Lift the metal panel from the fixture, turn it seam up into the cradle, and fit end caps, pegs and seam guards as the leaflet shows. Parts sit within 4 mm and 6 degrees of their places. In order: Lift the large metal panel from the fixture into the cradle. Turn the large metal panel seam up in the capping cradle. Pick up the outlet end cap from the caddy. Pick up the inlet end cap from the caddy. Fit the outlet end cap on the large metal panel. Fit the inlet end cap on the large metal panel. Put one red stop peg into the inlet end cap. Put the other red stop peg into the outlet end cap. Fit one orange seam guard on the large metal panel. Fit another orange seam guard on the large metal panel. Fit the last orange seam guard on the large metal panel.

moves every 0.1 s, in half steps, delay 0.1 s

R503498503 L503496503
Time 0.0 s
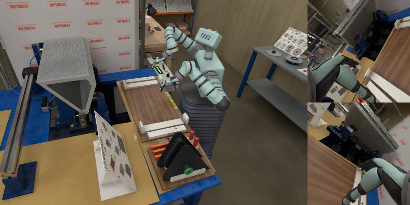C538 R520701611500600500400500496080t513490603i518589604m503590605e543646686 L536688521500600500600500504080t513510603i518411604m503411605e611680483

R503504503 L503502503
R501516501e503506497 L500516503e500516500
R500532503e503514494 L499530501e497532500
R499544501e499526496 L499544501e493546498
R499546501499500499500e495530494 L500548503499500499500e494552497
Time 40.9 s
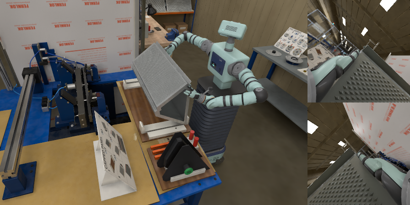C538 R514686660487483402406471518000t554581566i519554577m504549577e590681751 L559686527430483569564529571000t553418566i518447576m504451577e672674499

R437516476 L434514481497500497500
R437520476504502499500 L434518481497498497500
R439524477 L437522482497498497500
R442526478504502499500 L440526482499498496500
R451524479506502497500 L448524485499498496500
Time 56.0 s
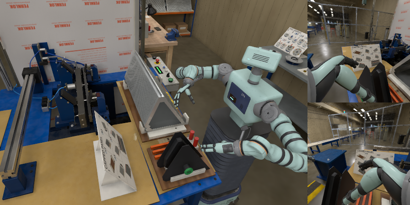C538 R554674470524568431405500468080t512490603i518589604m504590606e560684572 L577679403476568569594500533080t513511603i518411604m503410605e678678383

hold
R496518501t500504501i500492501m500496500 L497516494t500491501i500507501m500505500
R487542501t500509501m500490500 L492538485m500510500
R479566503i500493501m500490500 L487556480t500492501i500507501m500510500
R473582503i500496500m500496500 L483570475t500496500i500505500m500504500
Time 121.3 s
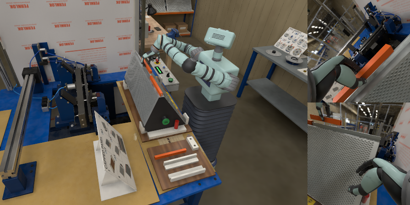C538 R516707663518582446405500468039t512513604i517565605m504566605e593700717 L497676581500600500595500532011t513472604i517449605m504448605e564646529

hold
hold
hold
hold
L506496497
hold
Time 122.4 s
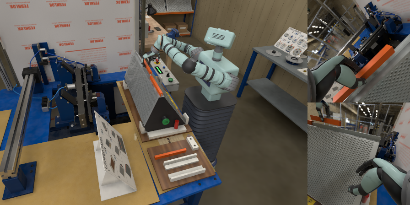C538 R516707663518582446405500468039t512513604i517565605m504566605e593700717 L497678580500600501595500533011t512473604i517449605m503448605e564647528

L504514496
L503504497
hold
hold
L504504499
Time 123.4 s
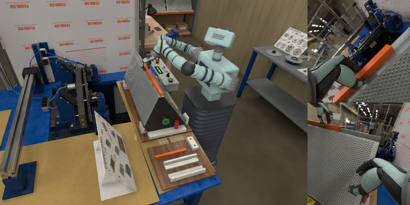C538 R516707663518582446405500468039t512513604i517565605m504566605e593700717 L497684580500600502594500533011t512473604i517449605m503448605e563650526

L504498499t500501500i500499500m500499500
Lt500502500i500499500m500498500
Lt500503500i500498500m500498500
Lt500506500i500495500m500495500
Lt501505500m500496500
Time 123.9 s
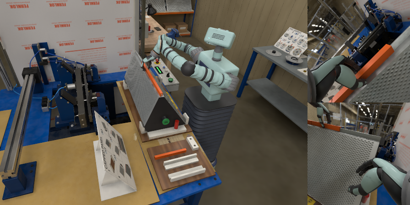C538 R516707663518582446405500468039t512513604i517565605m504566605e593700717 L497684580500600502594500533017t512476604i517446605m503445605e563650526

Lt501503500
hold
hold
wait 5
L504474499
L504452496
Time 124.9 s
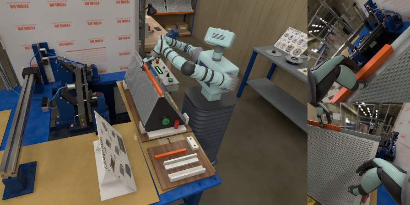C538 R516707663518582446405500468039t512513604i517565605m504566605e593700717 L497684580500600502594500533025t512479604i517442606m503442605e563650526

L509446483
L516450464e510482475
L524466435e511490441
L532484411e518494416
L536490400e525500406
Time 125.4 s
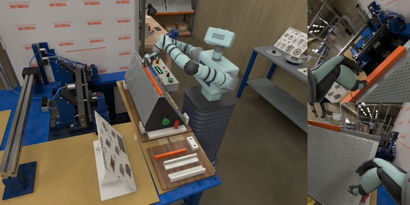C538 R516707663518582446405500468039t512513604i517565605m504566605e593700717 L501672570499600502594500533025t513479604i517442606m503442605e565645519

L537494398
L537492401
L538494403499504499500
L540494401499508499500
L538494400499512499500
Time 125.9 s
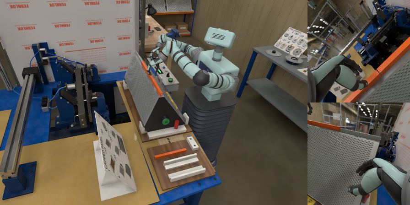C538 R516707663518582446405500468039t512513604i517565605m504566605e593700717 L510671543498600502595501531025t513479604i517442606m503442605e575646493

L538496400499516499500
L540498398499520499500e557536429
L540498398500524497500e563542432
L541498400500526497500e566540439
L540500401499528499500
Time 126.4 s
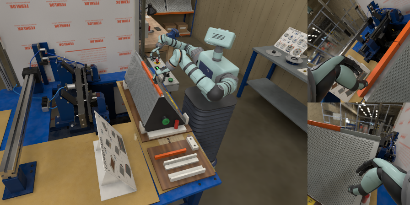C538 R516707663518582446405500468039t512513604i517565605m504566605e593700717 L520671515499600502599501513025t513479604i517442606m503442605e592654471

L541500403499530499500
L541498403500530500500
L540498401500528500500
L540500401499528499500
L540500404499530499500
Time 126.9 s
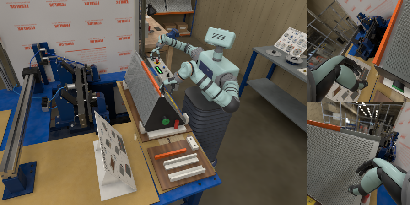C538 R516706663518582446405500468039t512513604i517565605m504566605e593700717 L531671488499600501599501485025t513479604i517442606m503442605e611663459

L538506405499532499500
L538516405497532500500
L535532414497534500500
L530548426499536499500
L524566443499536499500
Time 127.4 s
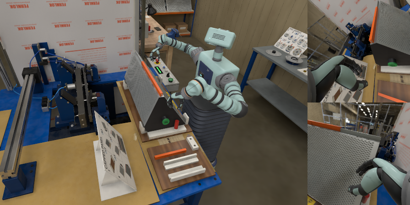C538 R516706663518582446405500468039t512513604i517565605m504566605e593700717 L541677463499600501589501455025t513479604i517442606m503442605e623668456

L518582457499534499500
L511592474499532499500
L505598487499532499500
L502600496499530501500
L501600499499528501500e488560505
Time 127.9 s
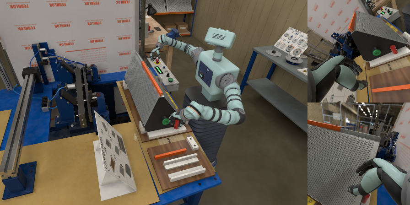C538 R516706663518582446405500468039t512513604i517565605m504566605e593700717 L543702454500600501570500429025t513479604i517442606m503442605e623680455

L501600501499526499500e484560509
L501600501499526499500
L500600500500528500500
L500600500500528500500
L499596501499526501500
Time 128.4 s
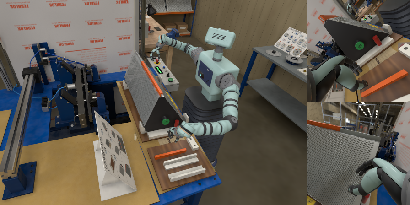C538 R516706663518582446405500468039t512513604i517565605m504566605e593700717 L543731454500600501549501413025t513479604i517442606m503442605e619696458

L501588501497524500500
L501568501499518499500
L501546501500512500500
L501520501499506501500
hold
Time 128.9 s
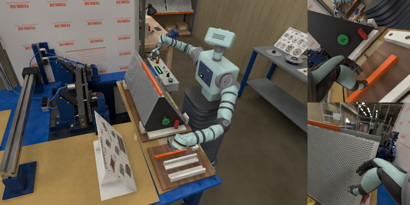C538 R516706663518582446405500468039t512513604i517565605m504566605e593700717 L543751454500600501533501405025t513479604i517442606m503442605e612705463

hold
L503498500
hold
hold
L501496499
hold
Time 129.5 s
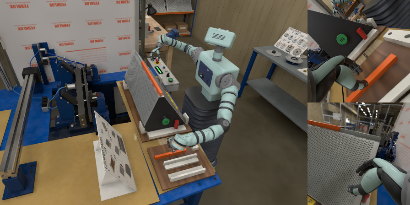C538 R516706663518582446405500468039t512513604i517565605m504566605e593700717 L543751454500600500532500405025t513479604i517442606m503442605e612706463

hold
hold
hold
L501498501
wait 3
L501518501
L501538501500502500500
L499538501
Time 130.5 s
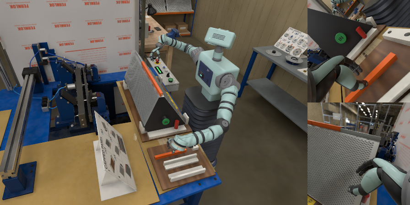C538 R516706663518582446405500468039t512513604i517565605m504566605e593700717 L543754454500600500532500405025t513479604i517442606m503442605e611707463

L500532500t500496500i500504500m500502500
L501528501t500494500i500506500m500508500
L503522500i500506500m500510500
L503512500t500495500i500506500m500505500
Lt500498500i500505500m501500500
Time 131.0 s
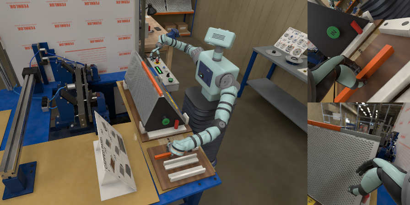C538 R516706663518582446405500468039t512513604i517565605m504566605e593700717 L542763454500600500532500405014t513475605i517448606m503449605e609711466

Lt501495498i500503498m501501499
Lt501489496i500506497m500503498
Lt502485495i500509496m500505498
hold
hold
L503474500t501487496
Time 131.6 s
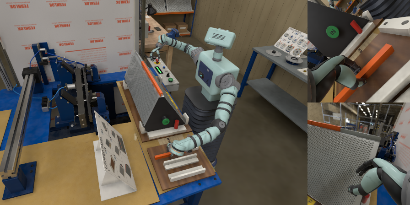C538 R516706663518582446405500468039t512513604i517565605m504566605e593700717 L542763454500600500532500405011t513473604i518449605m504449605e609711466

L503450500
L503434500500498500500
L503422500500494500500
L503410500500486500500
L503402500500478500500
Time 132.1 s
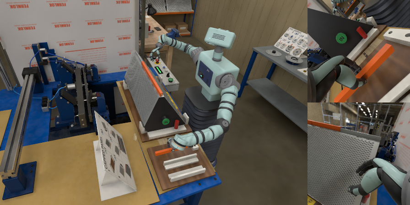C538 R516706663518582446405500468039t512513604i517565605m504566605e593700717 L542750454500600500534500406011t513473604i518449605m504449605e612706463

L504398502503474500500
L504394502503474500500
L503394500500472500500
L503394500500472500500
L504394502503474500500
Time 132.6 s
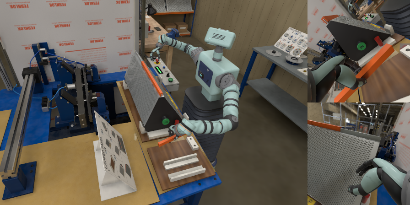C538 R516706663518582446405500468039t512513604i517565605m504566605e593700717 L543722454500600499555499417011t513473604i518449605m504449605e620693457

L504394502501474501500
L503394503501472501500
L501396507500470500500
L498398518500470500500
L493404531500468500500
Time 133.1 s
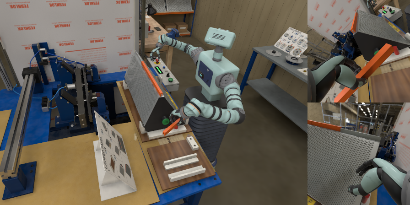C538 R516706663518582446405500468039t512513604i517565605m504566605e593700717 L543696455500600500574500432011t513473604i518449605m504449605e623677455

L485416546500464500500
L480430561501464501500
L474448578501466501500
L469466588501466501500
L467480595501468501500
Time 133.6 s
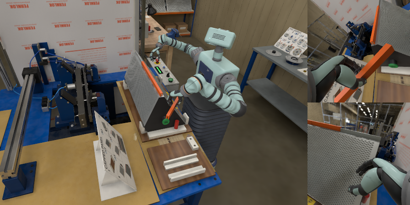C538 R516707663518582446405500468039t512513604i517565605m504566605e593700717 L538673469501600500593499463011t513473604i518449605m504449605e620666456

L466490596501470501500
L466494596500472500500
L467494598500472500500
L467494598501472501500
L466496596501472501500
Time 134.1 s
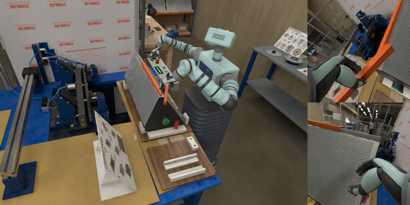C538 R516706663518582446405500468039t512513604i517565605m504566605e593700717 L528670496501600500600499492011t513473604i518449605m504449605e607660461

L466496596500472503500
L466496596500472503500
L467496595501474501500e429472562
L467496595501476501500
L467498595501480501500
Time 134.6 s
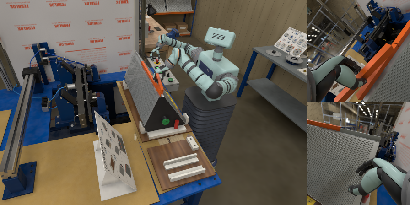C538 R516707663518582446405500468039t512513604i517565605m504566605e593700717 L518670520500600499599500516011t513473604i518449605m504449605e588651475

L467498595501484501500t502487496m500505498
L467500595501490501500
L467500595501494501500
L469500591
L474502584
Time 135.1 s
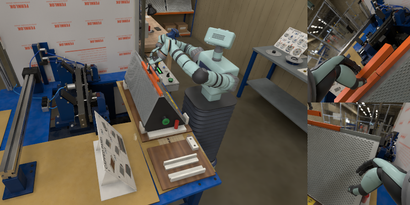C538 R516707663518582446405500468039t512513604i517565605m504566605e593700717 L507671550501600500595499531011t513473604i518449605m503449605e573644498

L480502564
L487500542
L495498521
hold
hold
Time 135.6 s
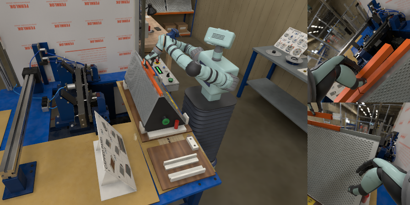C538 R516707663518582446405500468039t512513604i517565605m504566605e593700717 L501672566501600500595499532011t513473604i518449605m503449605e567643514

L504496496499500501500
Le496508504
L503496500
hold
B500499500
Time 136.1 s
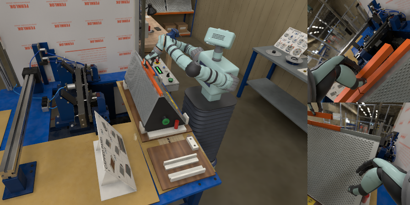C538 R516707663518582446405500468039t512513604i517565605m504566605e593700717 L501671566500600500595500532011t513473604i518449605m503449605e567644514

B500493500
B500482500
B499470500
B499459500
B499450500
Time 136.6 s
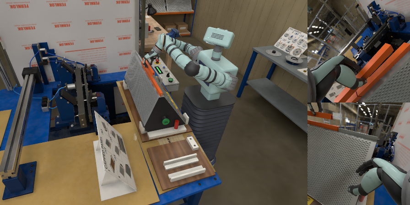C538 R514706668518583447405500468039t512513604i517565605m504566605e591700724 L500671571500600500595500532011t513473604i518449605m503449605e565644521

B499445500
B499444500
B499445499
B499450499
B500457500
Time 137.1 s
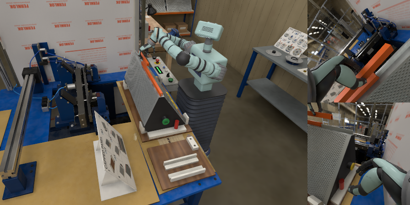C538 R504707700518582445405500468039t512513604i517565605m504566605e582700752 L490672602500600499595500531011t513473604i518449605m503449605e556644549

B500467500
B499479500
B500491500
hold
hold
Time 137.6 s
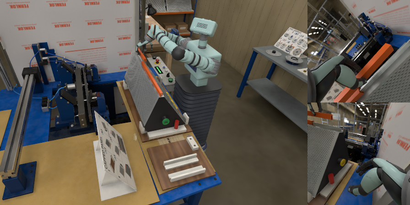C538 R499707714518582445405500468039t512513604i517565605m504566605e577700767 L485671617500600499595500531011t513473604i518449605m503449605e551644563

hold
hold
L501496510500500500500
L503496506
hold
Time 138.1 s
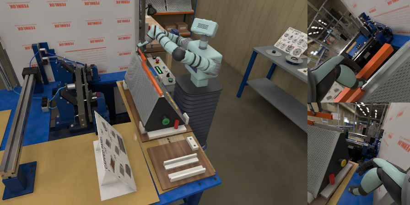C538 R500707713518582446405500468039t512513604i517565605m504566605e577700767 L485671616500600500595500532011t513473604i518449605m503449605e551644564

hold
hold
L498502515
L490506539
L485510557
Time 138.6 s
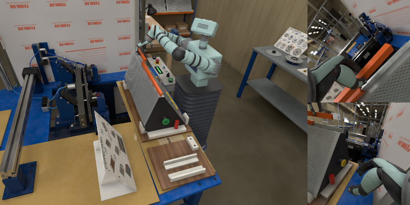C538 R500706713518582446405500468039t512513604i517565605m504566605e577700767 L485672617500600500595500532011t513473604i518449605m503449605e550645565

L484512563
L486510550i499508498
L493506534
L499500514
hold
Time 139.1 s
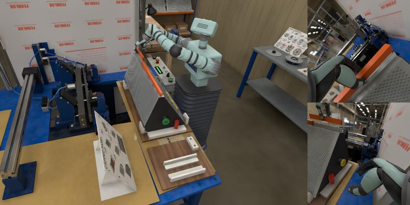C538 R500707713518582446405500468039t512513604i517565605m504566605e577700767 L480675632501600500595499532011t513473604i517449605m503449605e548647580

hold
hold
hold
Lt500487496
hold
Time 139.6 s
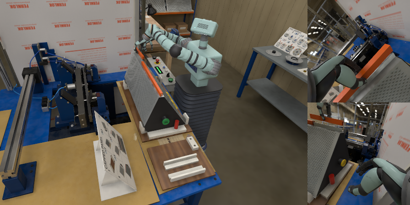C538 R500707713518582446405500468039t512513604i517565605m504566605e577700767 L480675632500600500595500532011t514473604i517449606m503449605e548647580

hold
hold
hold
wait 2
L506496497
hold
